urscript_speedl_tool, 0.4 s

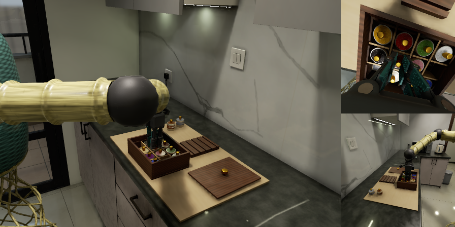R -52 574 1018, 0 100 0, 52 0 -85, 17. Base. Camera 656, 1 39 92, 100 -3 0

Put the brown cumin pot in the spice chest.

speedl(in_tool([0.000, 0.000, -0.033, 0.00, 0.00, 0.00]), a=5)
rq_move(215)
set_base([0.000, 0.000, 0.000])
